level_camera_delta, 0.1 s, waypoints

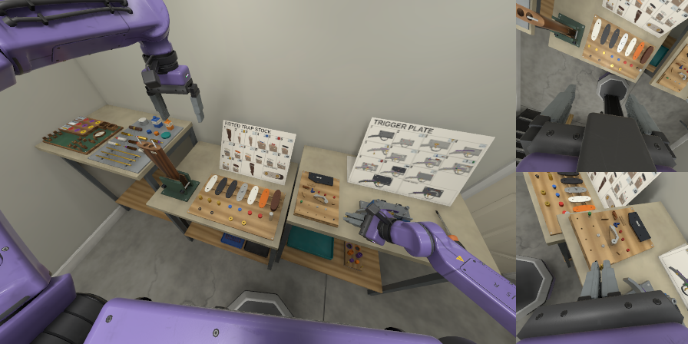R 324 574 270, -34 72 60, 51 -39 77, 8. L -215 273 440, 0 100 0, 100 0 -9, 94. Base. Camera 1530, 0 77 64, 100 0 0

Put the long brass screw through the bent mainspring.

R529501486524523516492 L500500500500500500500 B500500500
